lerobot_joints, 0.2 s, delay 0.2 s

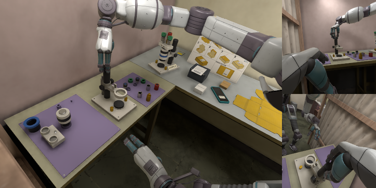R joints 117 44 -88 78 125 -82 -77, 770 -200 215, -1 0 -100, -33 94 0, 31, tips 21 32 154, 34 83 155, 9 82 155. L joints 1 12 -12 141 28 -42 9, 458 18 31, 32 -60 -73, -89 9 -46, 119, tips 21 14 152, 30 -130 154, 6 -130 154. Torso joints 420. Base. Camera 403 366 636, 22 -72 -65, -91 -39 13
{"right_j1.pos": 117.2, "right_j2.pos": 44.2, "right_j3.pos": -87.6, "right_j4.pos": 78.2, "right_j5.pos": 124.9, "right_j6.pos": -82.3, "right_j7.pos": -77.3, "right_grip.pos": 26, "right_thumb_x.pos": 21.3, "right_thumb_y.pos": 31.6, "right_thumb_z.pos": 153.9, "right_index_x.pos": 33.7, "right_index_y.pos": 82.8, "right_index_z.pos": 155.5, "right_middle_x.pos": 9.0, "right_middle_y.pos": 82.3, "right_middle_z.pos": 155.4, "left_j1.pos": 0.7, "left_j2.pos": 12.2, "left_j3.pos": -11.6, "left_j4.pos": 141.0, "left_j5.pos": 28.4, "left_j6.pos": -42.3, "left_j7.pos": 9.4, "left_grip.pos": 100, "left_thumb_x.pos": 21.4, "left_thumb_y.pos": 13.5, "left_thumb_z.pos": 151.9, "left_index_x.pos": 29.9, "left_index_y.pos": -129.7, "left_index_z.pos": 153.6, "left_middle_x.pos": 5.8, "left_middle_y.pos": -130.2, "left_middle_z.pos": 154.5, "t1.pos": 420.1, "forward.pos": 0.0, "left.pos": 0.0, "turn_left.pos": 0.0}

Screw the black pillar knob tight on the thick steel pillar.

{"right_j1.pos": 117.5, "right_j2.pos": 45.3, "right_j3.pos": -88.0, "right_j4.pos": 79.7, "right_j5.pos": 124.6, "right_j6.pos": -79.6, "right_j7.pos": -73.8, "right_grip.pos": 11, "right_thumb_x.pos": 23.3, "right_thumb_y.pos": 50.9, "right_thumb_z.pos": 148.4, "right_index_x.pos": 32.7, "right_index_y.pos": 70.6, "right_index_z.pos": 152.1, "right_middle_x.pos": 8.0, "right_middle_y.pos": 71.4, "right_middle_z.pos": 151.0, "left_j1.pos": 0.7, "left_j2.pos": 12.2, "left_j3.pos": -11.7, "left_j4.pos": 141.1, "left_j5.pos": 28.3, "left_j6.pos": -42.3, "left_j7.pos": 9.4, "left_grip.pos": 100, "left_thumb_x.pos": 21.3, "left_thumb_y.pos": 13.5, "left_thumb_z.pos": 151.9, "left_index_x.pos": 30.0, "left_index_y.pos": -129.6, "left_index_z.pos": 153.6, "left_middle_x.pos": 5.8, "left_middle_y.pos": -130.1, "left_middle_z.pos": 154.5, "t1.pos": 419.9, "forward.pos": 0.1, "left.pos": 0.1, "turn_left.pos": 0.0}
